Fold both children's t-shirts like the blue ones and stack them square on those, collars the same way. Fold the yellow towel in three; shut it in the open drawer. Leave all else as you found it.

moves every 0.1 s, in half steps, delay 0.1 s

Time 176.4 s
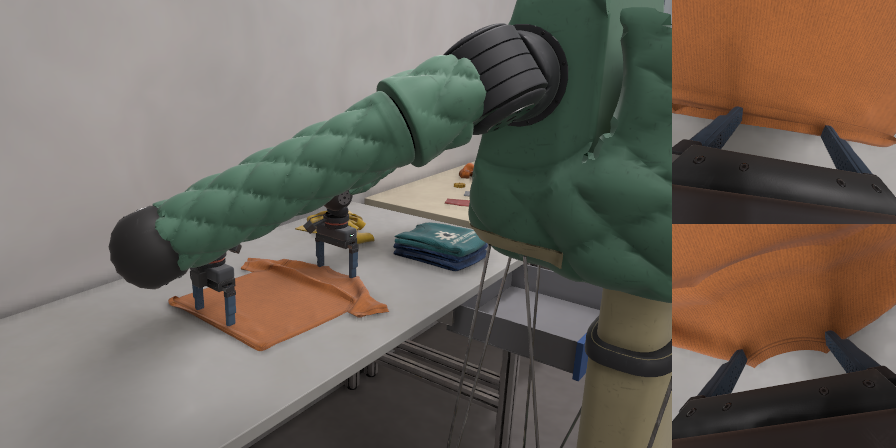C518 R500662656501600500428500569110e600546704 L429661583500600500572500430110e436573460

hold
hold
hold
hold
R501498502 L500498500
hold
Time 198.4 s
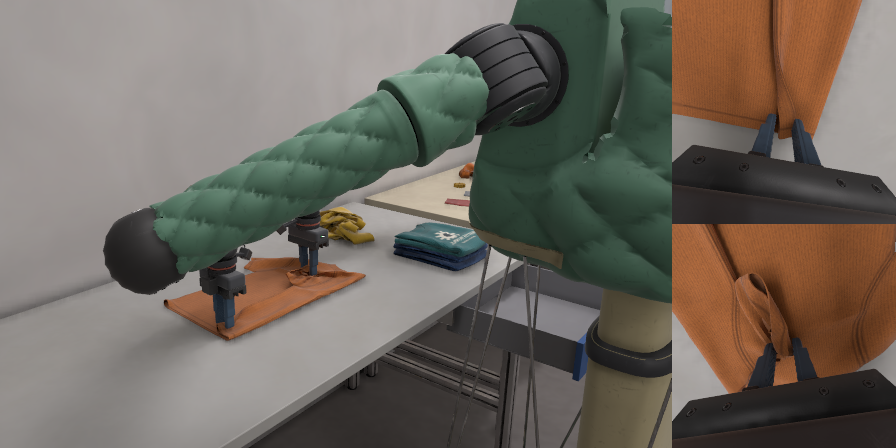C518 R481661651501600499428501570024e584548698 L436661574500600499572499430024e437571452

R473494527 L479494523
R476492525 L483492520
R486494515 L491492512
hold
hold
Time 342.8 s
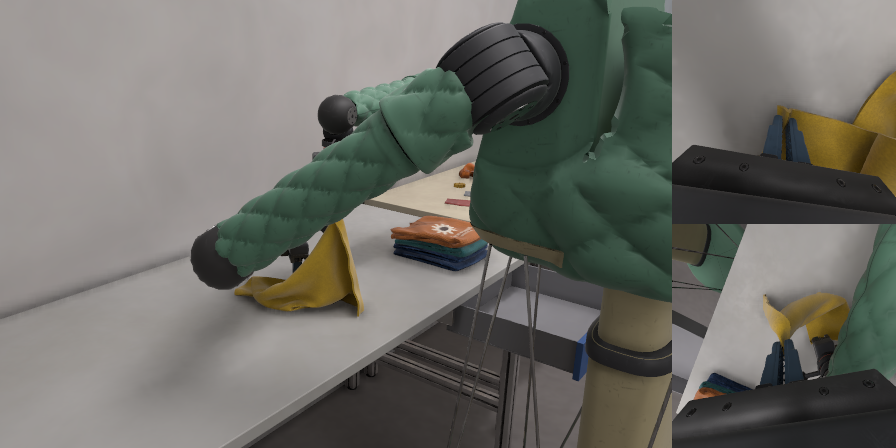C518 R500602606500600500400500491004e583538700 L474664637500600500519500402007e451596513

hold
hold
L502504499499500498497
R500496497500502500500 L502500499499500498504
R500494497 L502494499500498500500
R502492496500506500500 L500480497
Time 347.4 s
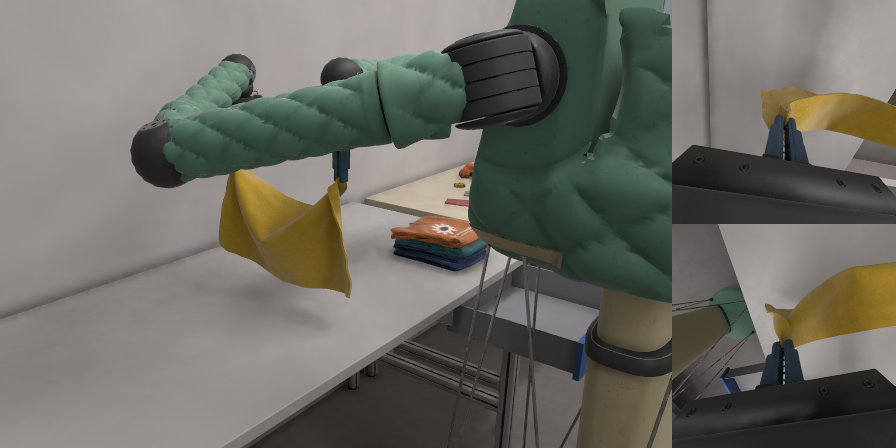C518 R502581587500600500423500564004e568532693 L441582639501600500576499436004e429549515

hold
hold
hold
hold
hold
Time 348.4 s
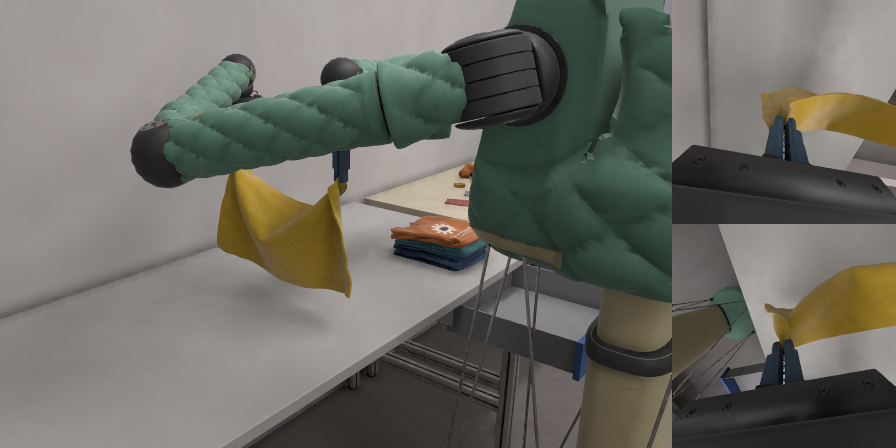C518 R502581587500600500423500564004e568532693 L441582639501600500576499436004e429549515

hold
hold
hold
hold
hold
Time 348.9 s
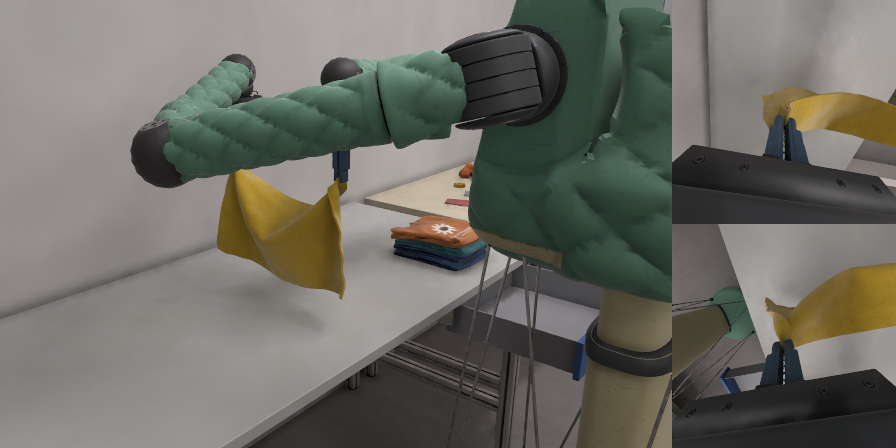C518 R502581587500600500423500564004e568532693 L441582639501600500576499436004e429549515

hold
hold
hold
hold
hold
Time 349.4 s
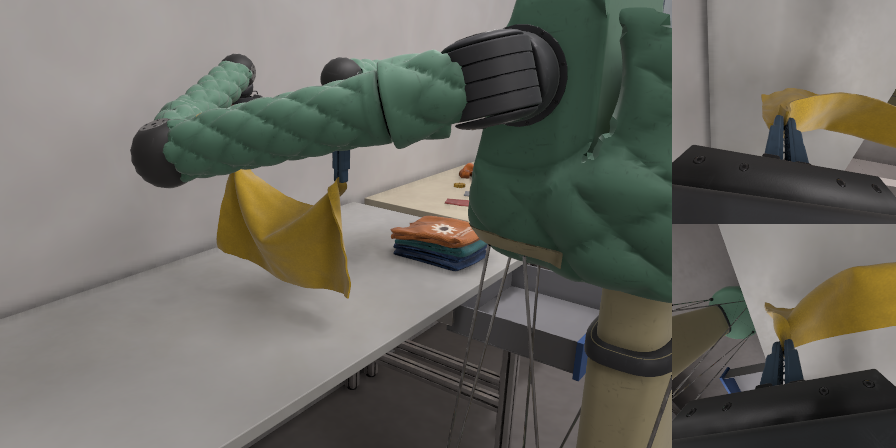C518 R502581587500600500423500564004e568532693 L441582639501600500576499436004e429549515

hold
hold
hold
hold
hold
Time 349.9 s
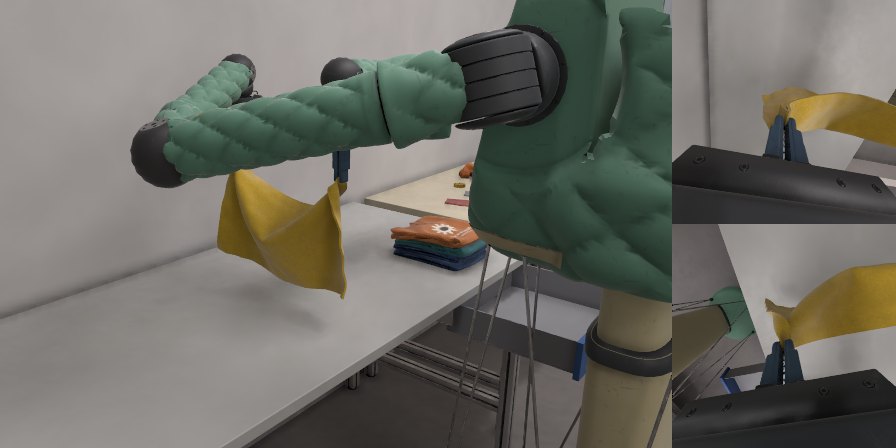C518 R502581587500600500423500564004e568532693 L441582639501600500576499436004e429549515

hold
hold
hold
hold
hold
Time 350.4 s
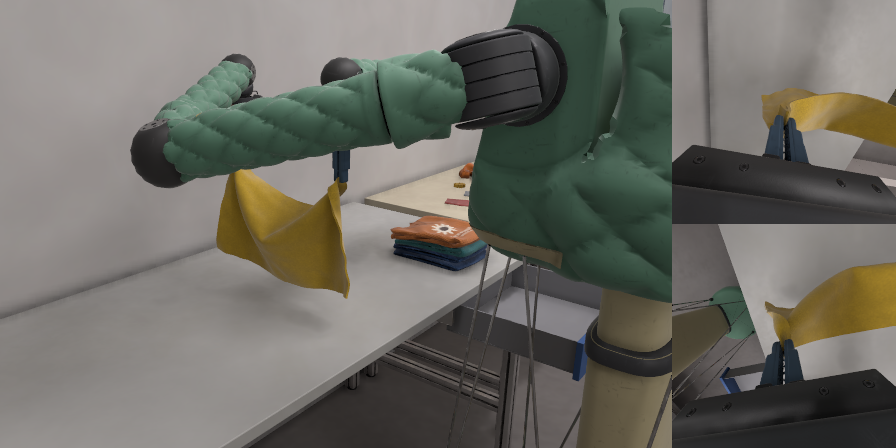C518 R502581587500600500423500564004e568532693 L441582639501600500576499436004e429549515

hold
hold
hold
hold
hold
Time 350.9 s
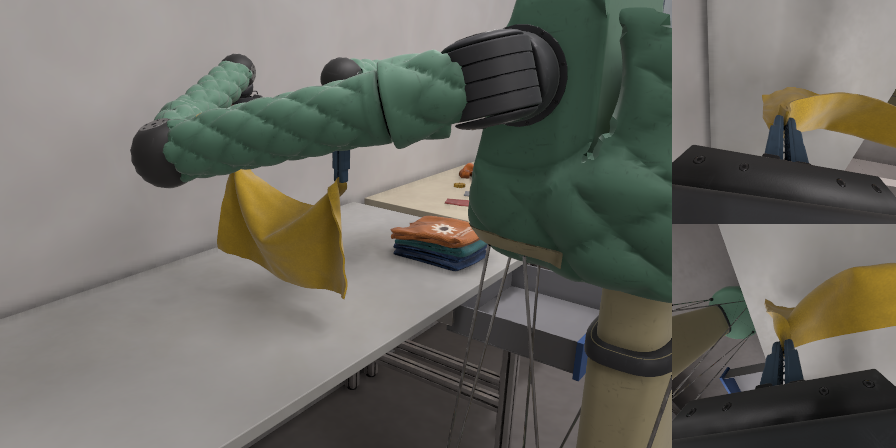C518 R502581587500600500423500564004e568532693 L441582639501600500576499436004e429549515

R502500486 L486498501
R500504473 L467500499
R499506468 L462500499500498503500
R497504470 L462500499
R499504468 L463500500
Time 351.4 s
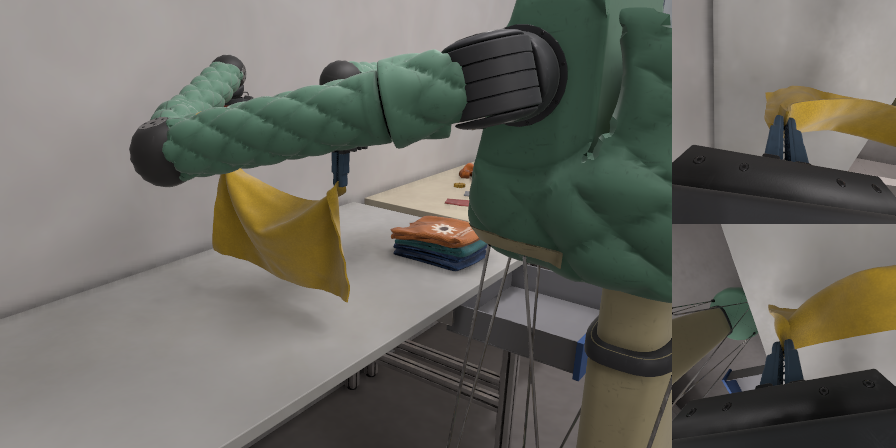C518 R501582582500600500423500564004e564534691 L434583639500600500577500436004e429549514

R501504472 L463500500
R503502483 L480500500
R504498495499500498500
hold
hold
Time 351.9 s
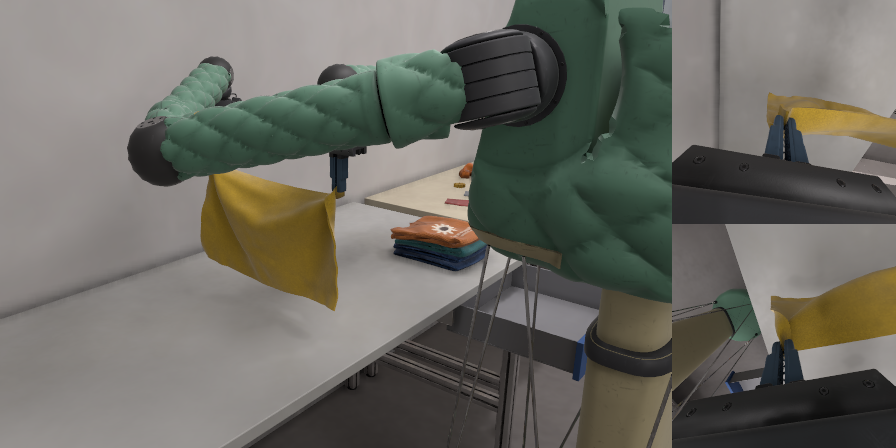C518 R501583577501600500423501564004e559535687 L427583639500600500577500436004e429548514

hold
L503496500
hold
hold
hold
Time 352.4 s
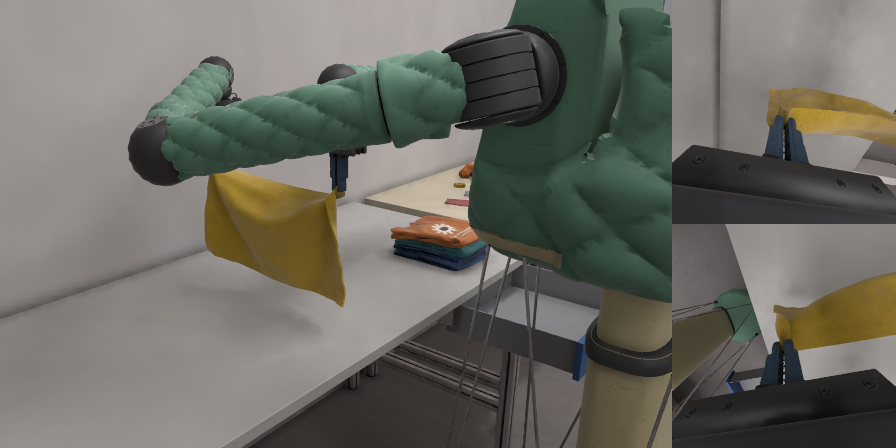C518 R501583577501600500423501564004e559535687 L427583639500600500577500436004e429548514

hold
hold
hold
hold
hold
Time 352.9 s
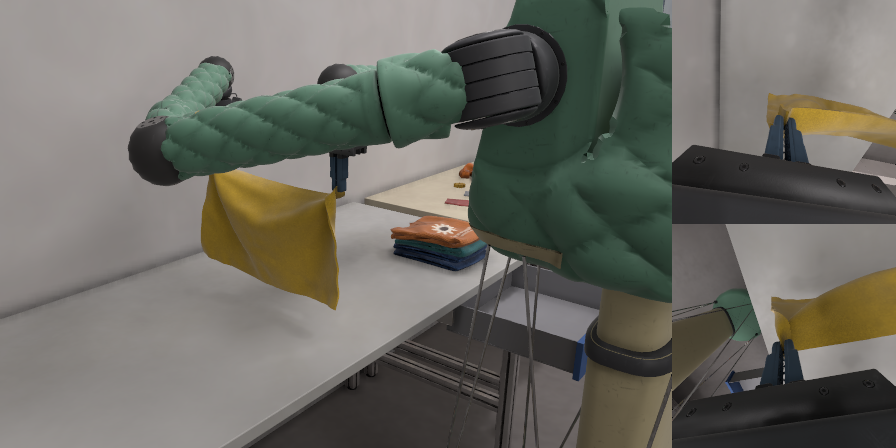C518 R501583577501600500423501564004e559535687 L427583639500600500577500436004e429548514

hold
hold
hold
hold
hold
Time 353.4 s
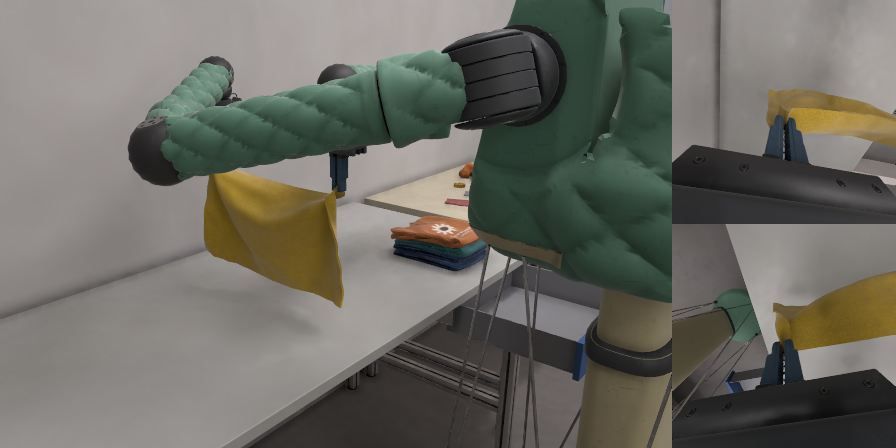C518 R501583577501600500423501564004e559535687 L427583639500600500577500436004e429548514

hold
hold
hold
hold
hold
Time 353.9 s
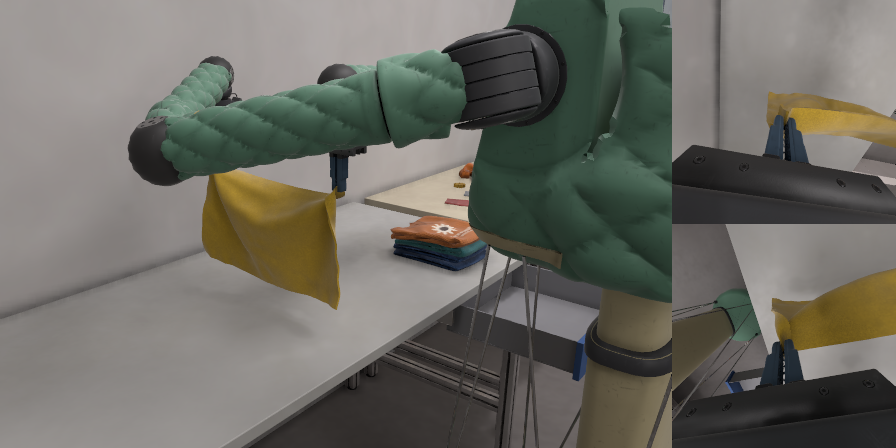C518 R501583577501600500423501564004e559535687 L427583639500600500577500436004e429548514

hold
hold
hold
R504498502 L504498502
R507502502 L506500505
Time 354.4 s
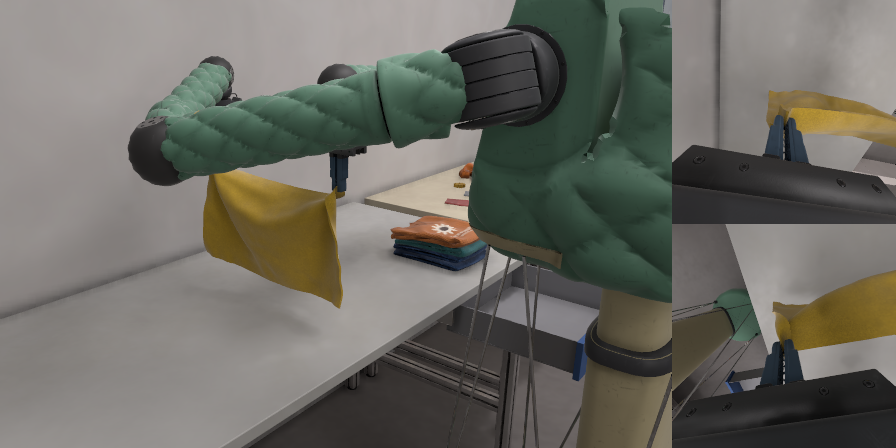C518 R501583577501600500423501564004e559535687 L427583639500600500577500436004e429548514

R512506506 L510504510
R514510509500502500500 L511508514
R518514514 L513514518
R522518516 L515518521
R525524521 L522522526
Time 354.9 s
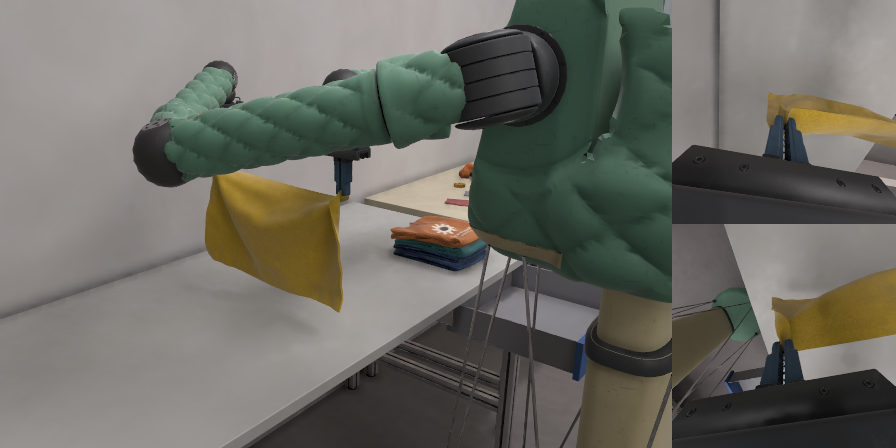C518 R504587580501600500424500565004e562537689 L429587643500600500577500436004e430549517

R527526527 L526526528
R530528530 L530530530
R531532532501500502500 L531532532
R532534533 L531534532e518514541
R531534532 L532532533
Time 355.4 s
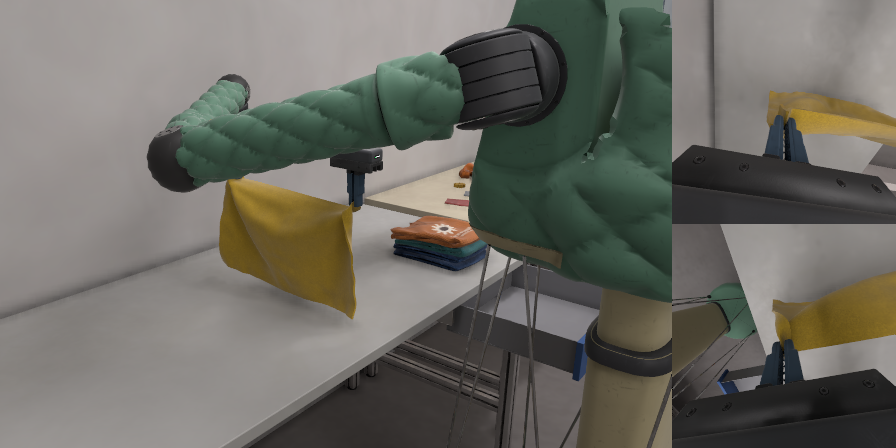C518 R511596588500600500424500564004e573541695 L436596651500600499577500436004e433554524

R531534532 L531532532
R529536533e553512521 L531536532
R528536531 L528536531503500500500
R527538530 L528536531
R527538527 L526536528
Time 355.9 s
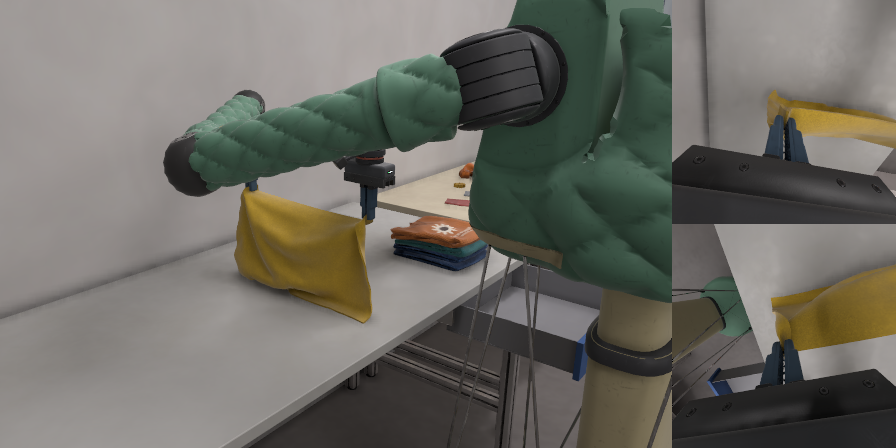C518 R519606597500600500424500564004e587545700 L444606660500600500577500436004e438558533

R527540527 L527540527
R527542527 L527540527
R526540525 L525540527
R523540525 L525540527
R523544525 L523542525
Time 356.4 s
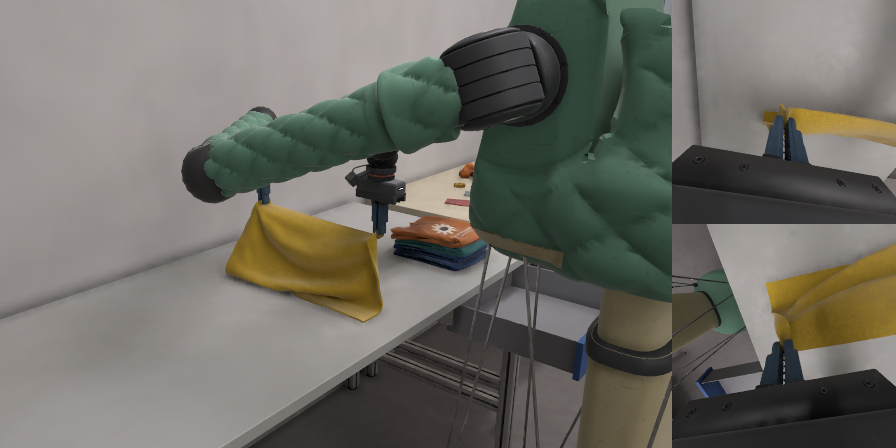C518 R526618606500600500424500564004e600550704 L451618669500600500577500436004e443564541

R522542523 L522540523
R525542524 L522542523e530514540
R524542522 L524542522
R522542523 L522542523
R521544522e535508504 L522544523
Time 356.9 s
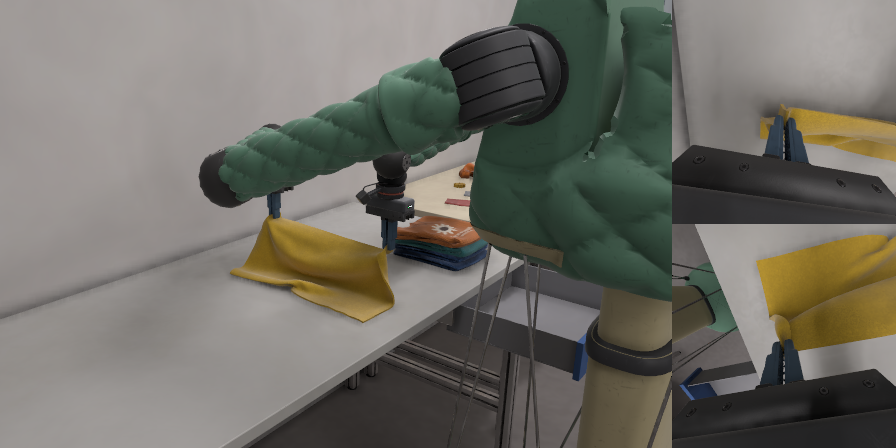C518 R532631613500600500424500564004e613554705 L457631676500600500577500436004e449568548

R522544523 L522542523
R522544523 L522544523
R522544523 L521544522
R521544522 L521542522
R521544522 L522542523
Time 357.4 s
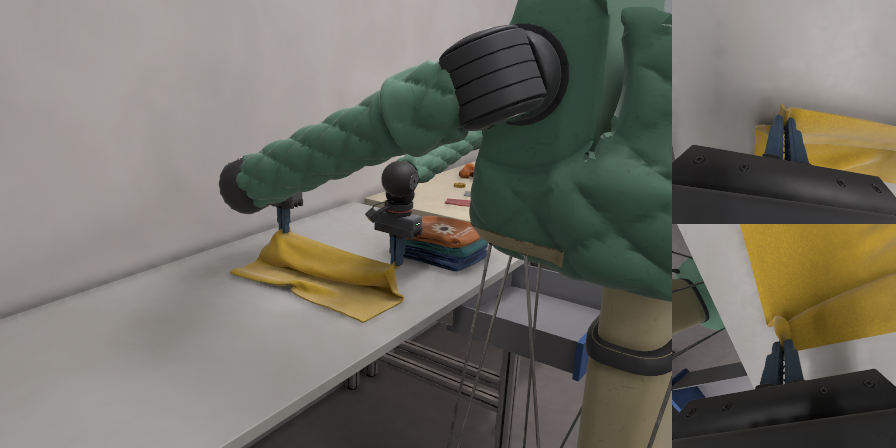C518 R538644620500600500424500564004e623557706 L463644683500600500577500436004e457574556

R521544522 L522542523
R523544521 L521544522
R522540523 L523540521
R521534522e523500501 L520534520
R517526517 L517526517
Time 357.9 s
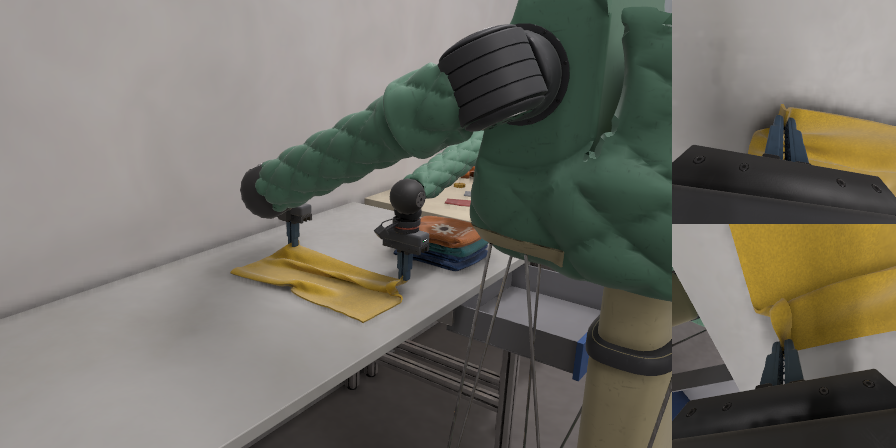C518 R544656627500600500424500565004e632560705 L469656690500600500577500436004e466579563

R516522515 L515522514
R514518512 L514516512
R510512510 L512510509
R506506505 L509506506
R504502502 L504502502
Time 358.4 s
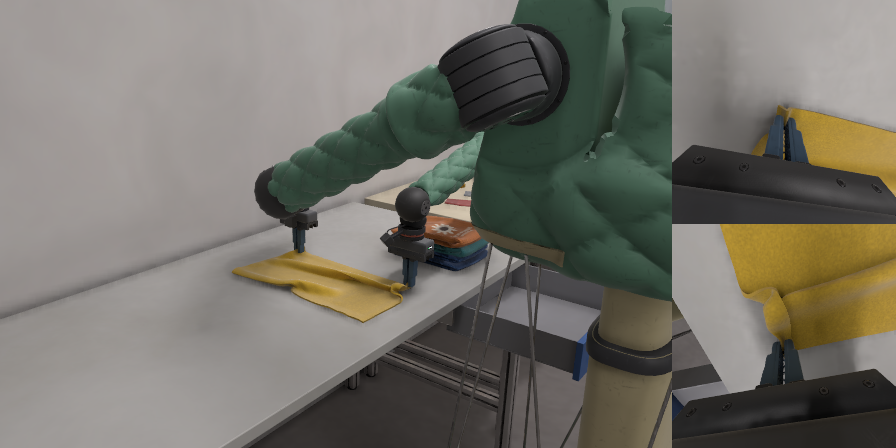C518 R548662632500600500424500565004e637560705 L473662695500600500577500436004e473581569

hold
L500496497
R500500497
L500496497
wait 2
L499496496
L496496495
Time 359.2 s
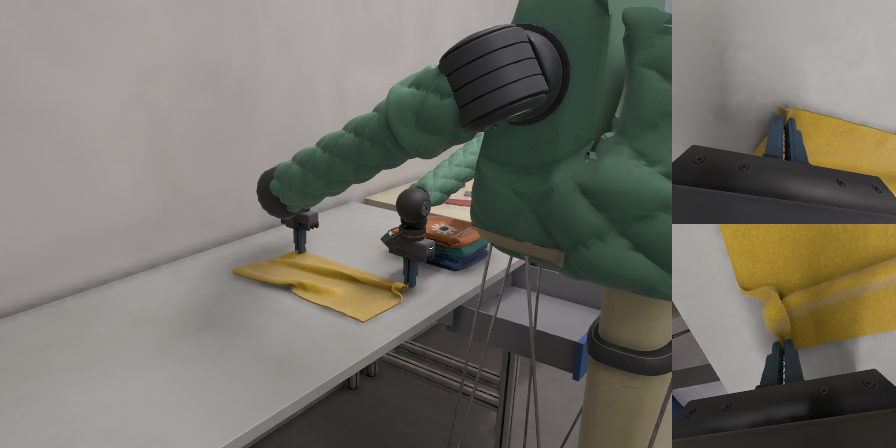C518 R548662632500600500424500565004e638560705 L473662695500600501577501436004e474581570

Le513490520
hold
L500494497
hold
hold
R500496497502500499500 L502494496
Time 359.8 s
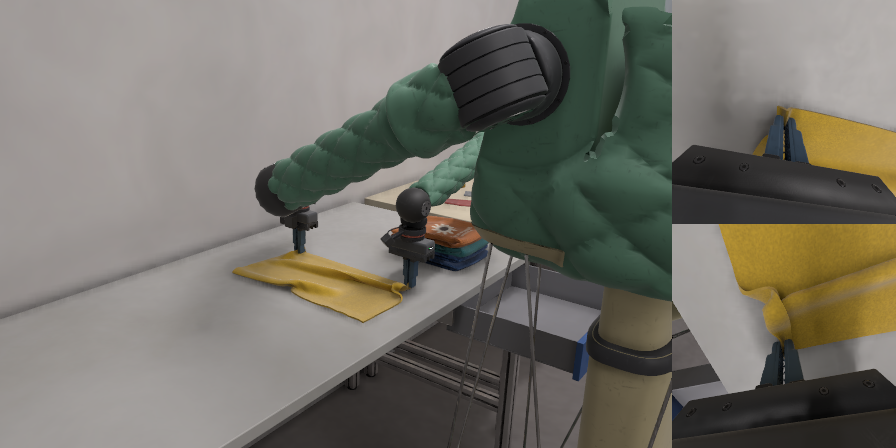C518 R548662632500600500424500565004e638560705 L472662695500600501577501436004e473580570

R502492499503500498500 L502490496500500497500
R502484499505502496500 L503482498504500495500
R501478502505502494500 L507474500508500494500
R502472503508500491500 L511468502510498493500
R504468505510500490500 L512466503510498490500
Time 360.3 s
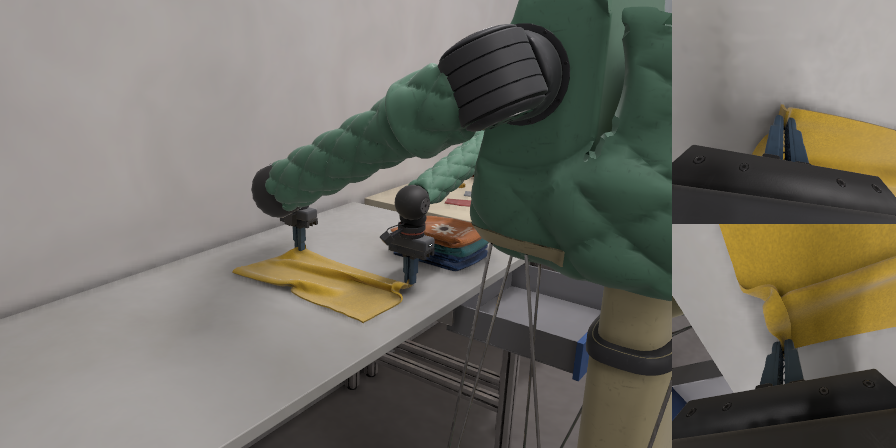C518 R548660632502600503424500565004e636559706 L473660695502600502576500436004e471580567

R508464507512500489500 L511464504512500489500
R509464508513500490500 L512462506512500489500
R510462510513500490500 L514460509512500489500
R512462513512500489500e480476507 L514460512513500490500
R515466517512500489500 L515466514511500492500
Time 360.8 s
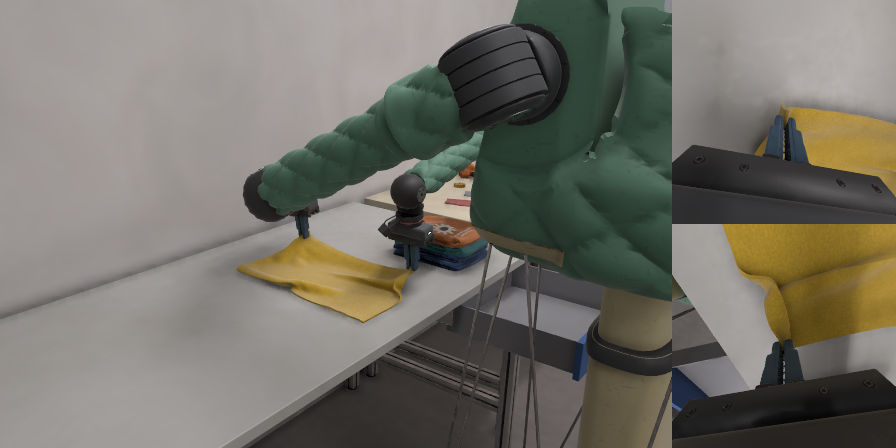C518 R550650635511598514424500564004e632556707 L477650697512598513576499436004e467581563

R516476518510500490500 L516474515508498491500
R519494519503500498500 L519492519502498499500
R520510517495500506500 L518510521495500506500
R520522517490502510500 L520520520490500510500
R519526516487502510500 L517526517488500511500
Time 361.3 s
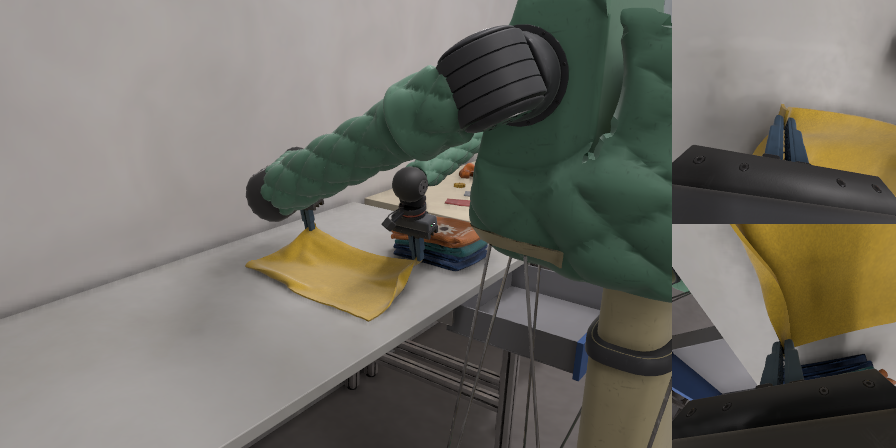C518 R554647641515597518423500564004e636551708 L481647703515597517577499436004e470580567

R514528512488500511500 L511526512490500510500
R510530507490500510500 L507528510490500510500
R508530504489500508500 L506530505490500510500
R506530505490500510500 L508530504489500508500
R507530502492500509500 L504528502489498508500
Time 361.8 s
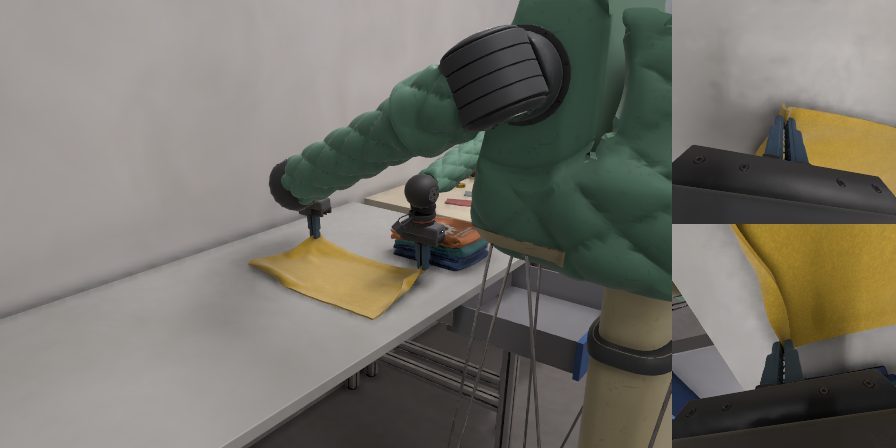C518 R558656645506600507424500564004e649552707 L484656707506600506576500435004e480578577

R504524499493500508500 L503522500492498509500
R503514498494500505500 L502512499496500505500
R502508496e504496502 L499506496498500504500
R500504497498502501500
L500498497500500500500
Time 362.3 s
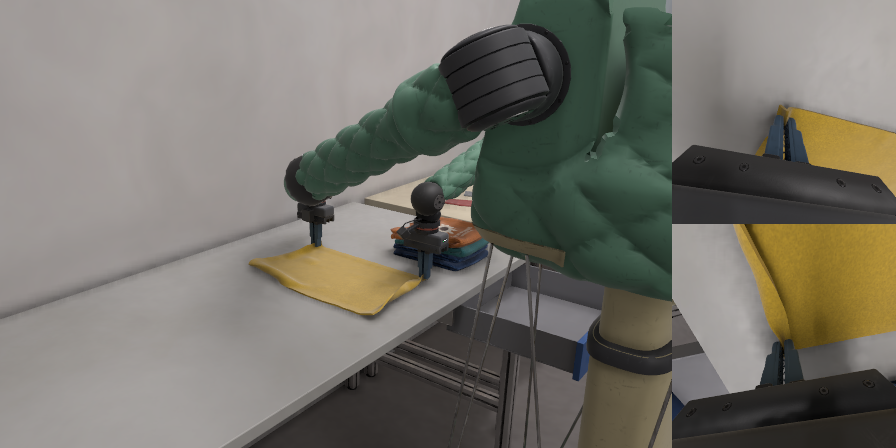C518 R559662646500600500423500564004e654553706 L485662708500600500577500436004e487578583

R500500497500500500500
hold
hold
L500496497500500500522
R500498497
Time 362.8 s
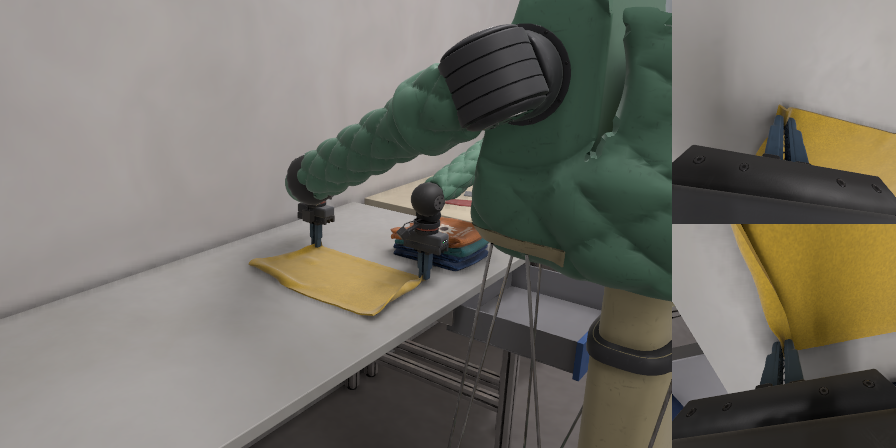C518 R559662646500600500424500564004e654553706 L485662708500600499576499436004e488578584

hold
L496496498503498500500
L491496504
L484496509500500500500
L482496513
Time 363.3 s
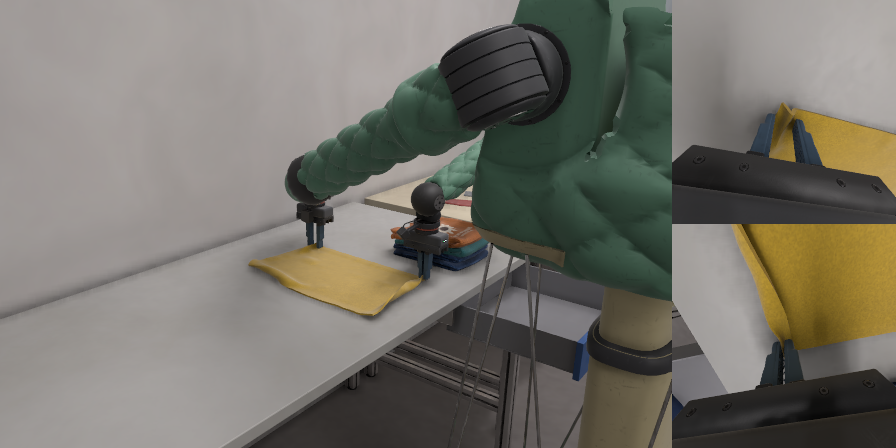C518 R559662646500600500424500564004e654553706 L483663709500600500577500436026e489577584

L480496513
L478494514
L481492511
L488494504500500500500e576458559
L490490497e565460554
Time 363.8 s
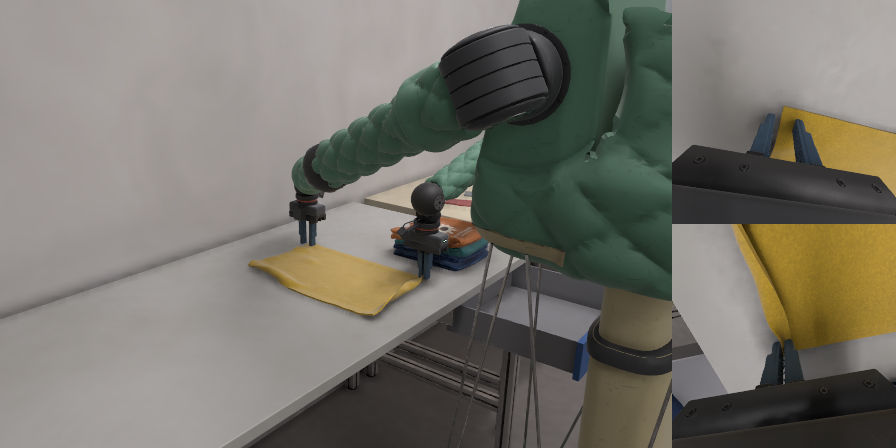C518 R559662646500600500424500564004e654553706 L478663714500600500577499436026e497572593

L492482496e553472538
Le544488530
hold
hold
L503486490501500502514
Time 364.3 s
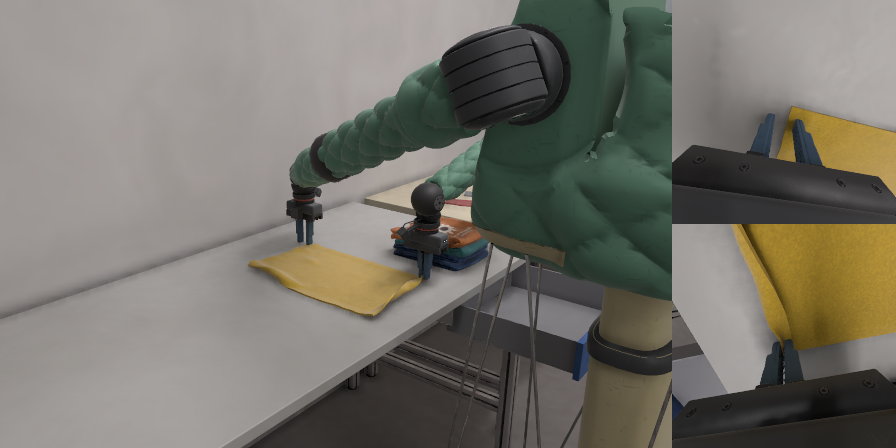C518 R559662646500600500424500564004e654553706 L476662716500600499577499436026e500568596

L503480490
L500468487
L498456487502500499500
L495444486
L495438486
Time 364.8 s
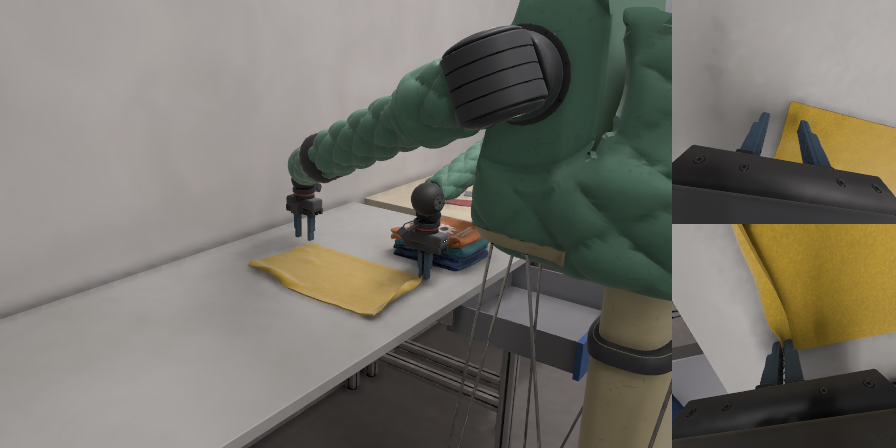C518 R559662646500600500424500564004e654553706 L475657715500600500577500436040e493567592

L494436482501500502500e478476497
L493434478e470474490
L492434469
L496438458
L498440447
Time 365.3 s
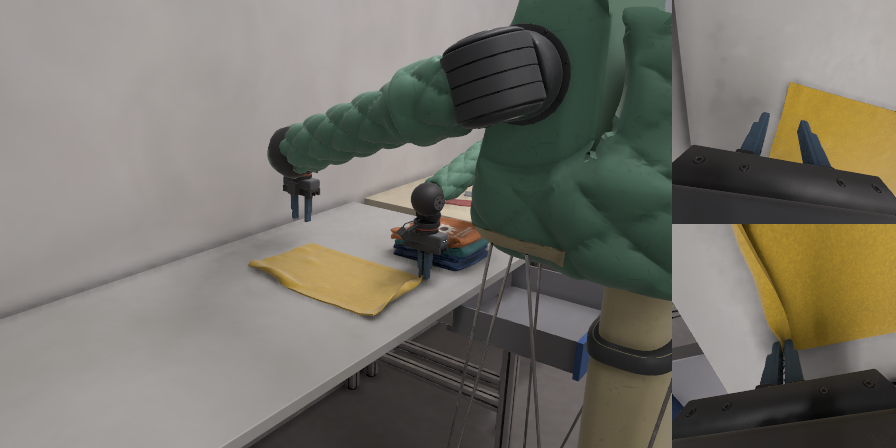C518 R559662646500600500424500564004e654553706 L473640710499600501577502436040e477562583

L501444437
L505448429
L509452424e452492451
L509456421
L509458418
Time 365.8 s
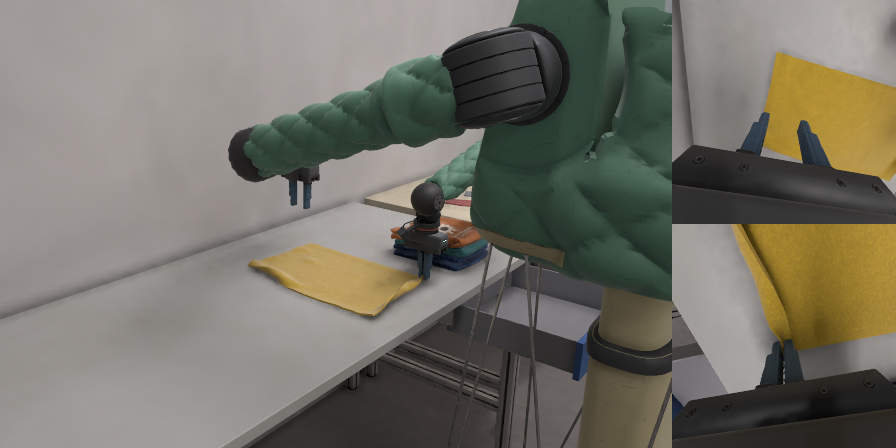C518 R559662645500600500424500564004e655553706 L474626693499600501577502436040e458560566

L512464419
L513468423
L513472426
L514474428
L515476427
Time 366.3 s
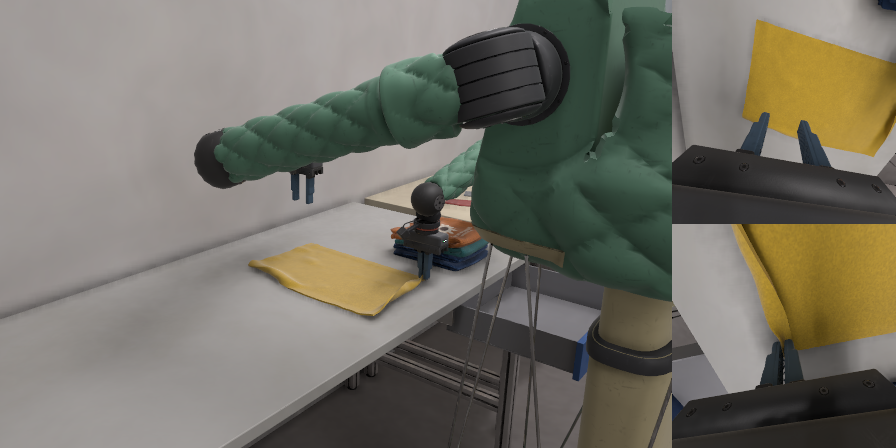C518 R559662646500600500424500564004e655553706 L477616672499600501577502436040e446560548

L519476424e476498453
L521478425e478496457
L521480425
L523482421
L526484424
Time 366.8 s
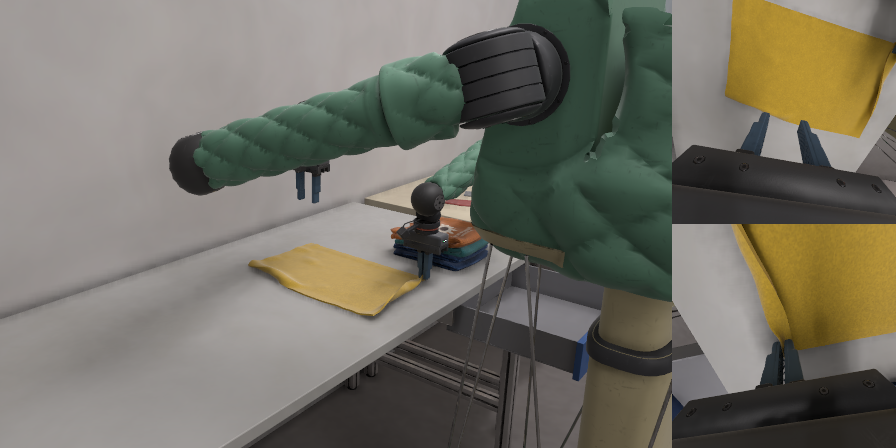C518 R559662646500600500424500564004e655553706 L482611653499600501577502436040e438559533

L523488431
L522490436
L518494447
L515496459
L510496473
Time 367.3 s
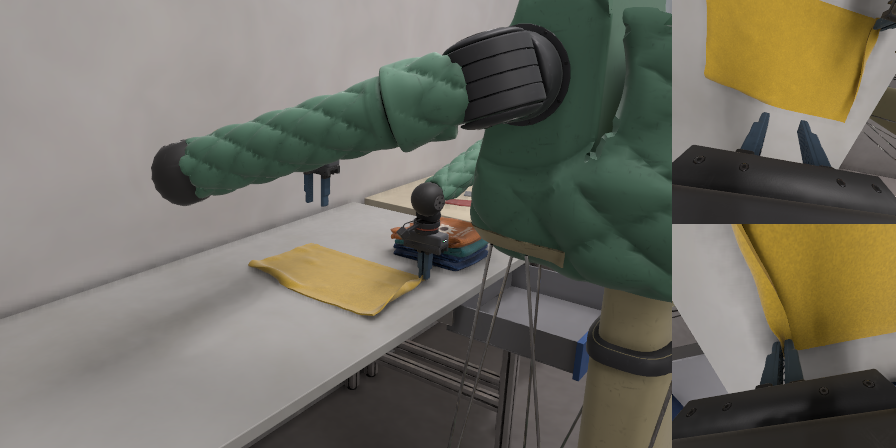C518 R559662646500600500424500564004e655553706 L488608635499600501577502436040e434560520

L507498482
L504498489
L501498494
hold
hold
hold
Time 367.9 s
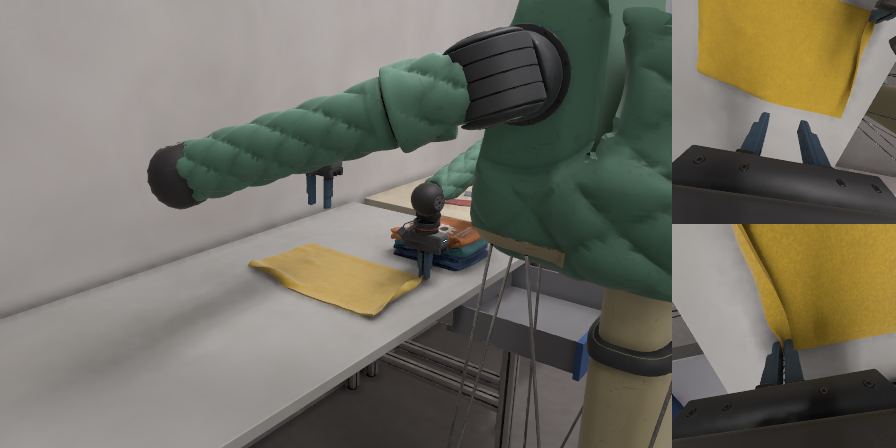C518 R559662646500600500424500564004e655553706 L489608631499600501577501436040e434560518

hold
hold
L500498497
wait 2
L506502488
L515506477
L525514459
L534522445e499516471
L541532435e499520466
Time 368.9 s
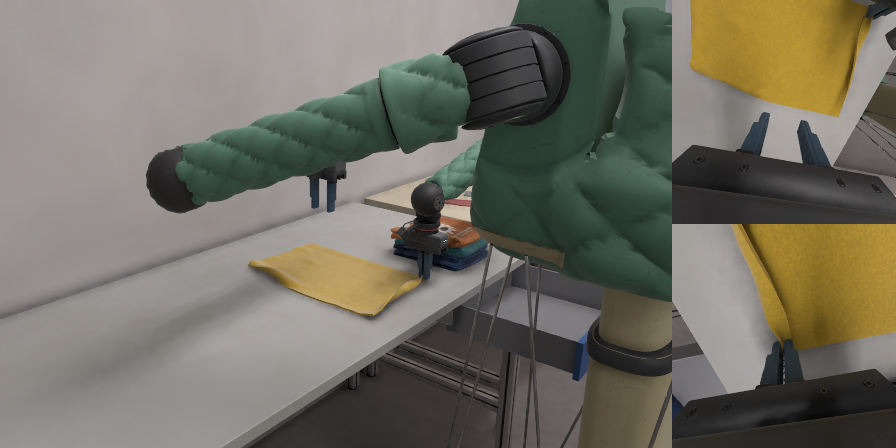C518 R559662646500600500424500564004e655553706 L492610627499600501577501436040e433562515

L543536434499500498500
L541540437
L542544442
L541548445
L538550450
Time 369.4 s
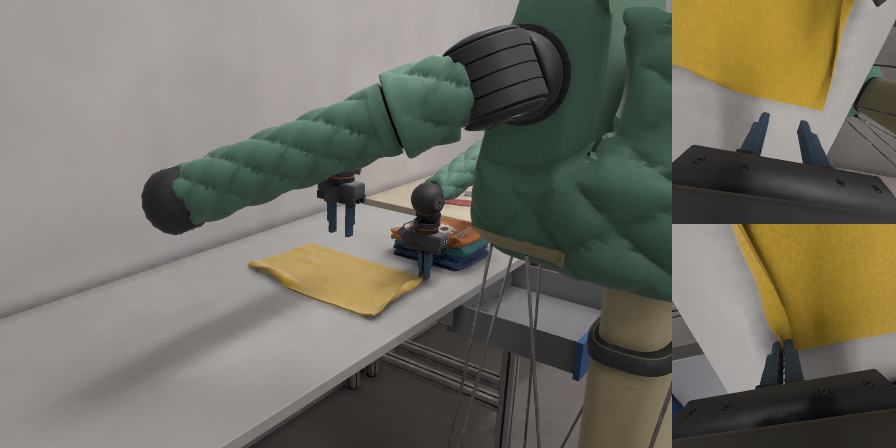C518 R559662646500600500424500564004e655553706 L504621610500600500577500436040e434569505

L537554453
L535558457
L535562459
L533568461
L528566467e514530485
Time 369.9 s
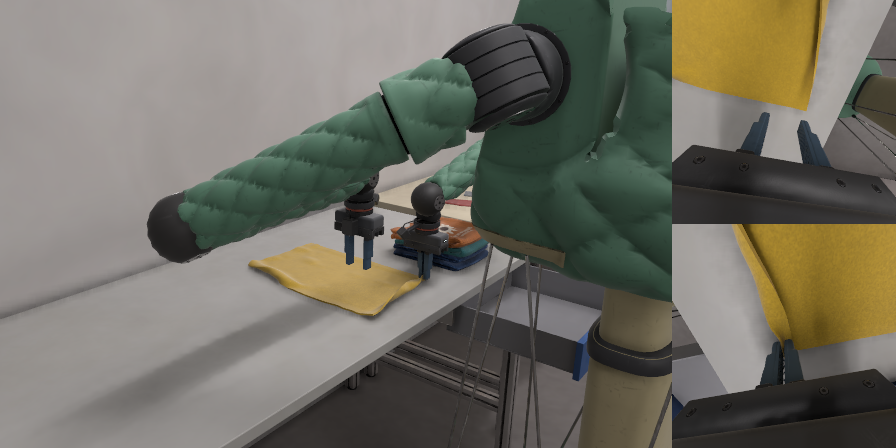C518 R559662646500600500424500564004e655553706 L514637598500600500577500436040e438579497

L524560475
L517544483
L512528489
L505510494
L502502496
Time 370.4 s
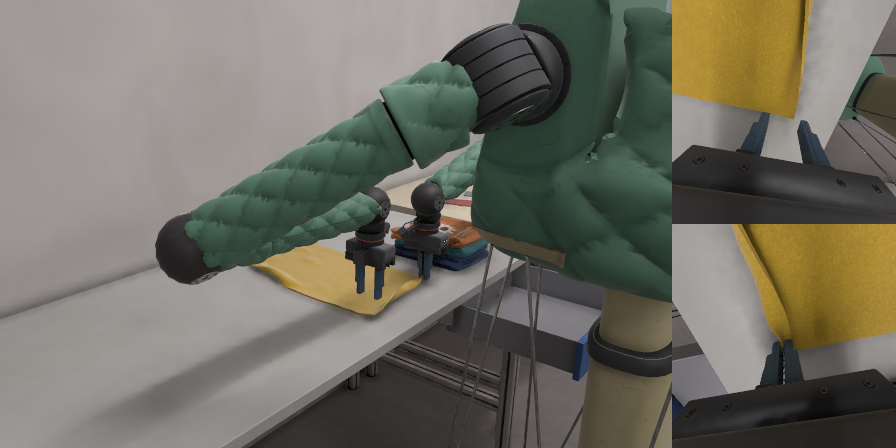C518 R559662646500600500424500564004e655553706 L519652592500600500577500436040e441586494

hold
hold
L498536504
L496570511499502498500
L496552508
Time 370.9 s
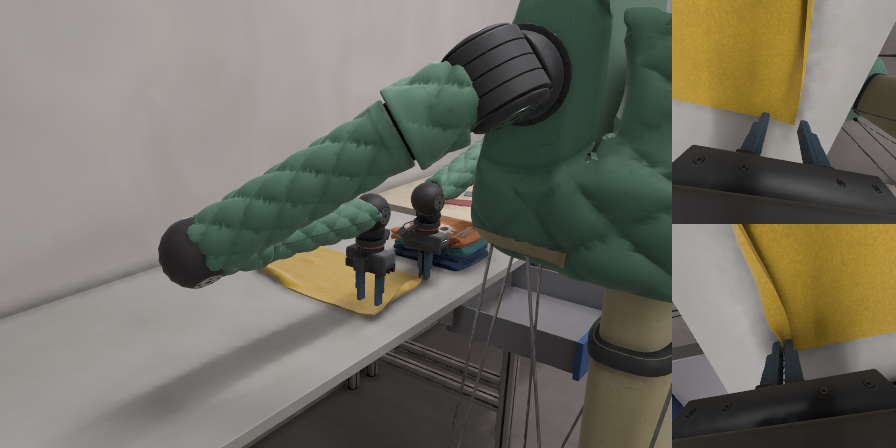C518 R559662646500600500424500564004e655553706 L519658593500600500577500436040e442587494

L498514504
hold
L500498497
hold
L500500497
L500502497
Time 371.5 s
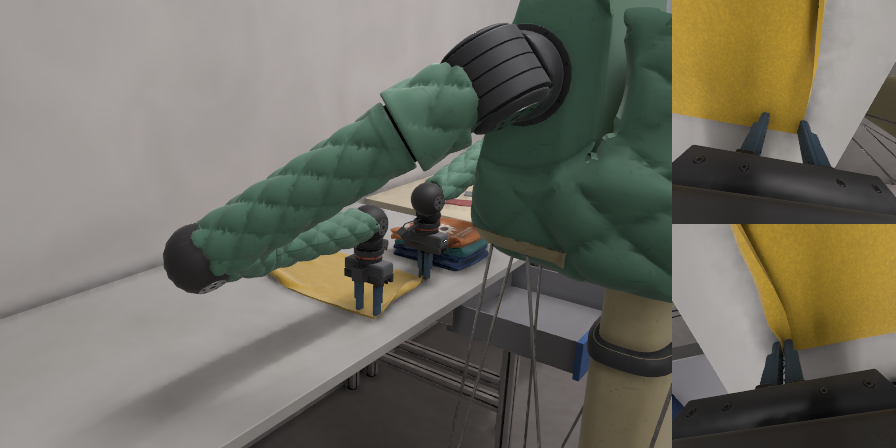C518 R559662646500600500424500564004e655553706 L519662594501600500576499435040e444590494

L500502497
L500502497
L500502497
L500504497
L499504498
